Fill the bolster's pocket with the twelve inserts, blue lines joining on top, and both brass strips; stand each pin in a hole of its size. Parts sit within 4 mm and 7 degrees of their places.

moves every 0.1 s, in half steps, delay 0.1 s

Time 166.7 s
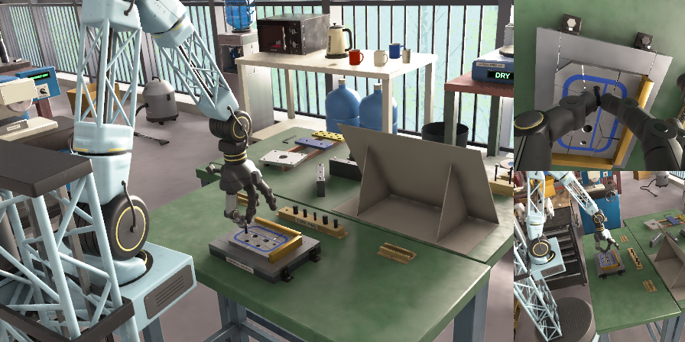C522 R477669577503600505557494582001t500485675i530595676m500510678r470595677e432503526

R500504500
R500508500
R500514500
R500520500
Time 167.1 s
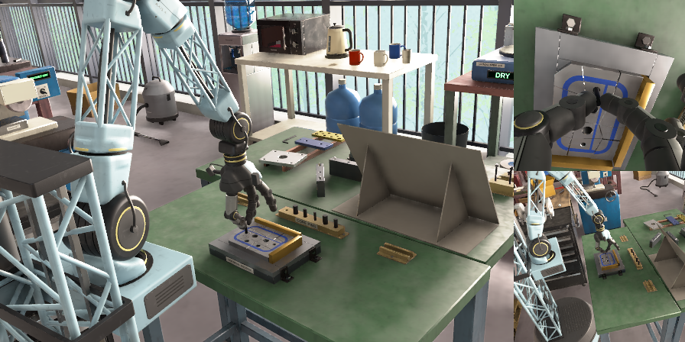C522 R477670577503600505557494582001t500485675i530595676m500510678r470595677e433504528

R500518500
R500512500
R499504498502500499500
hold
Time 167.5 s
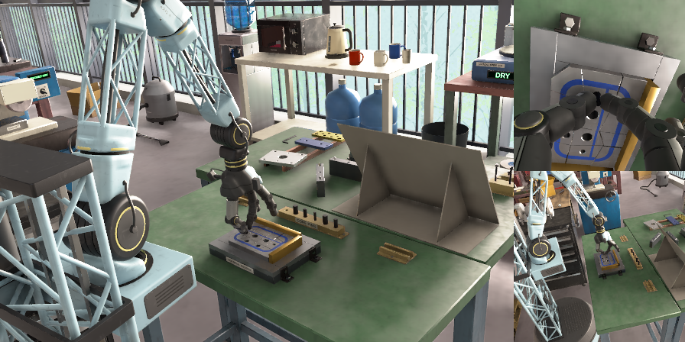C522 R477673577503600505557494582001t500485675i530595676m500510678r470595677e434505530

hold
hold
Rt500510496m500484492
Rt500503499m500494498
Rt500499500m500501500
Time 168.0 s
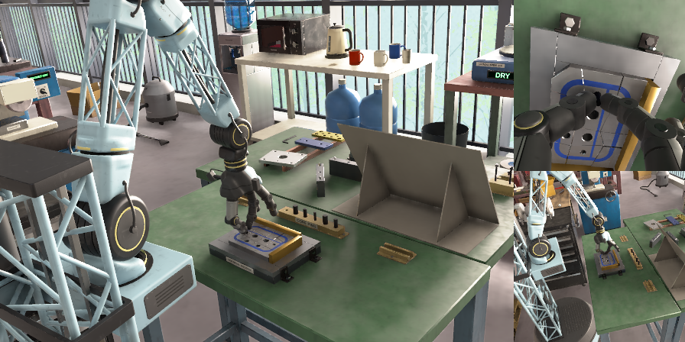C522 R477673576504600506557493582004t500484675i530595676m500511678r470595677e434505530

hold
Rt500499500
Rm500500499
Rt500497500m500502500
Rt500497499m500503499
Rm500503500
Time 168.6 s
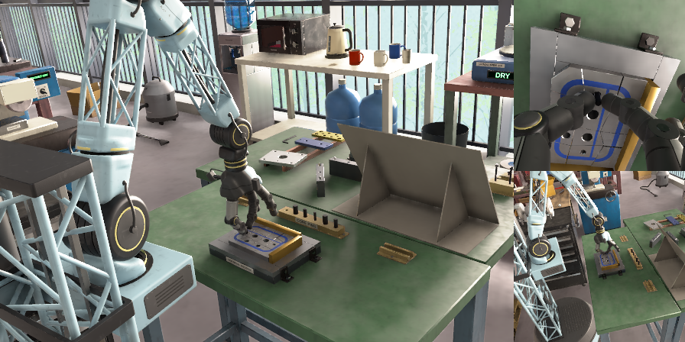C522 R477673576504600506557493582007t500482676i530595676m500513678r470595677e434505530

Rt500498500i500512494m500504500r500512493
Rt500500501i500517491r500519490
R500498500i500517490r500520488
R501492502i500514490r500517488
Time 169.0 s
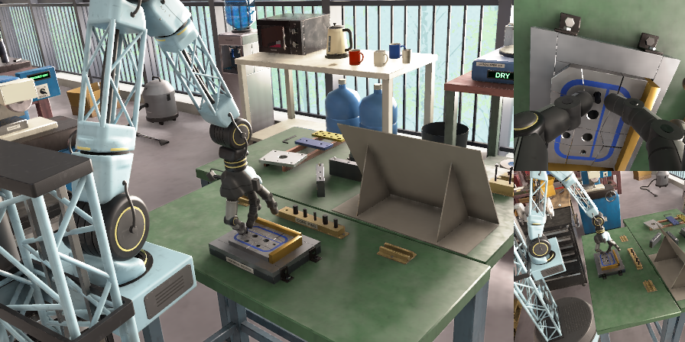C522 R477673576504600506557493582013t500480675i530608670m500517678r470609670e434505530

R505476507i500511492r500507494
R512462512500502500500t500498500i500511491m500502500r500507495
R529464529498504501500t500494500i500508493m500506500
R550474548498506501500t500491500m500509500r500506495e505510528
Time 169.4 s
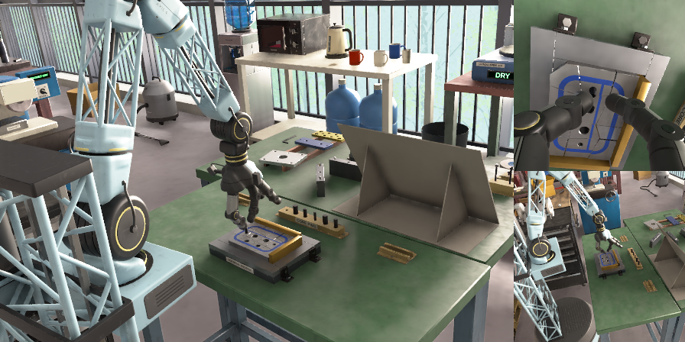C522 R479667579504600506557493582014t500480676i530621660m500518678r470616664e432503527

R571488568498508501500r500507494
R583498580498508501500
R591506588498508501500
R591510588498508501500
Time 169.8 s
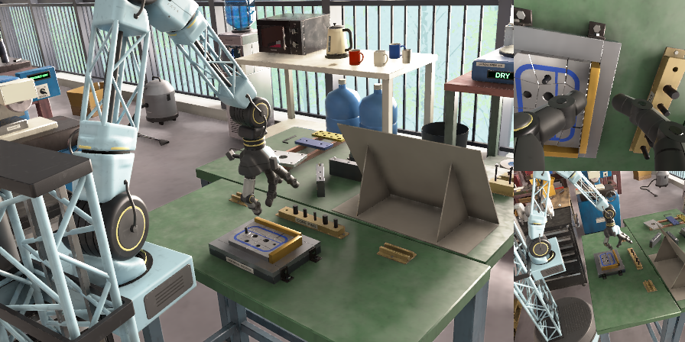C522 R494665594503600504562495578030t500472676i530624657m500526678r470624658e440510541

R580516577500508500500
R565520564502508499500
R546518544502506499500
R529512527
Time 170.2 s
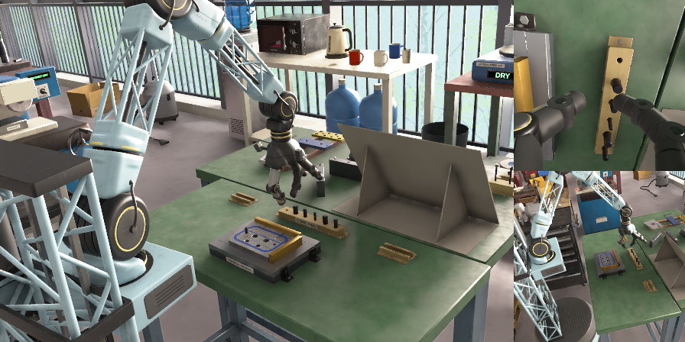C522 R511669611502600502567497574031t500472676i530624657m500526678r470624657e449520554

R511506511
hold
hold
R500498500
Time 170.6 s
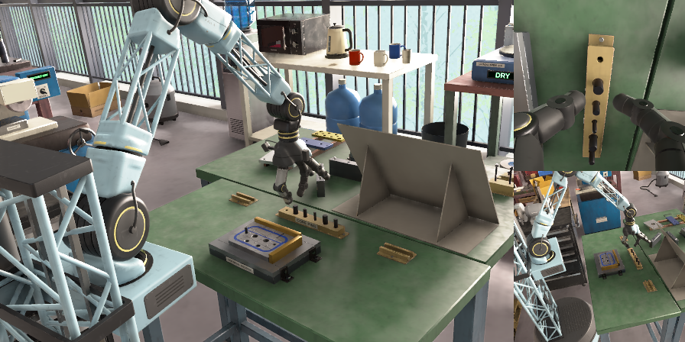C522 R513670613502600503567496574031t500472676i530624657m500526678r470624657e450521555

hold
hold
R500510500t500501500m500499500
R500522500
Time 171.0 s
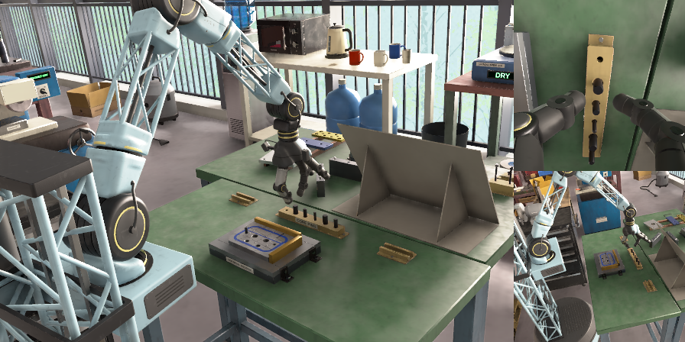C522 R513670613502600503567496574031t500472676i530624657m500526678r470624657e450521555

R500532500
R500536500t500502500m500499500
R500528500t500505500m500496500
R500516500m500496500
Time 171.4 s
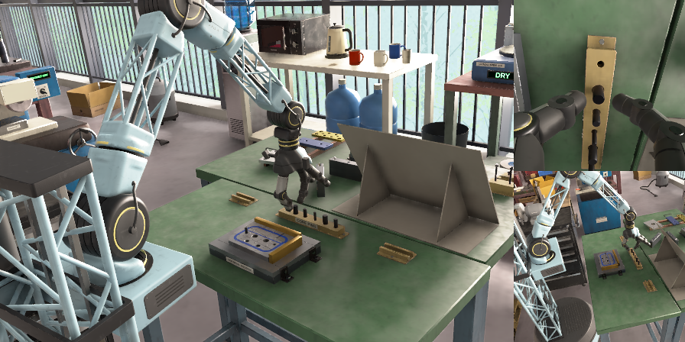C522 R513677613502600503567496574028t500474676i530624657m500525678r470624657e452524559

Rt500505500m500496500
Rt500505500m500495500
R500500500t500505500
Rt500505500m500496500
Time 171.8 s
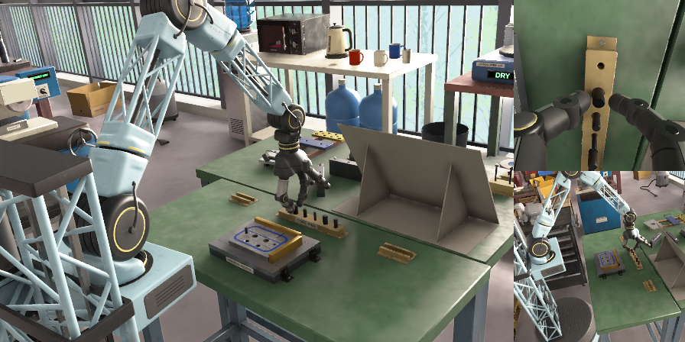C522 R513678613502600503567496574017t500479676i530624657m500519678r470624657e453524559

Rt500505500m500495500
Rt500505500
Rt500501500m500499500
Rt500505497i500497503m500491496r500498501
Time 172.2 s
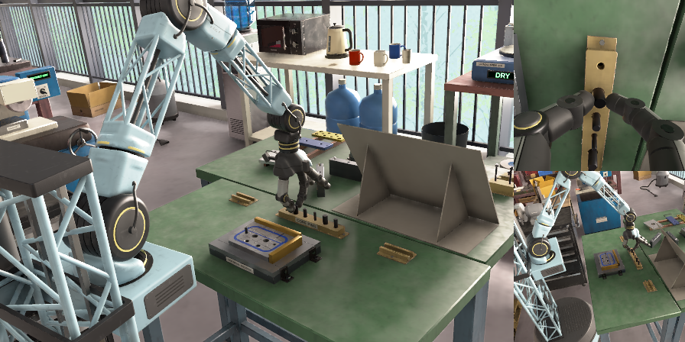C522 R513678613502600503567496574012t500482676i530624657m500517679r470624657e453524559

Rt500510495i500494505m500483492r500495504
Rt500514494i500493506m500478490r500492507
R500500500i500492506m500480491r500492506
Ri500492506r500492506
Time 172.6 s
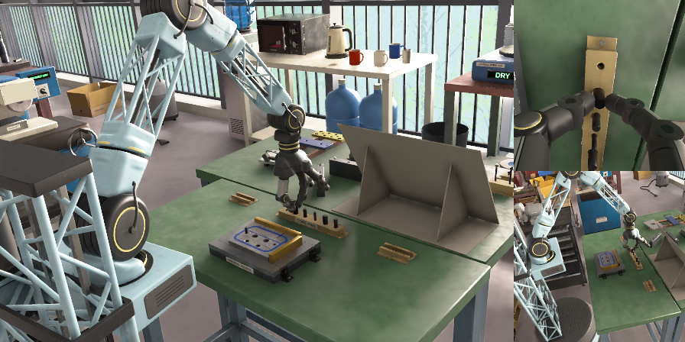C522 R513678613502600503567496574009t500483675i530618662m500516677r470618663e453524559

Ri500492506r500492506
Ri500492505r500492505
Ri500492505r500492505
R500498500i500492505r500492505
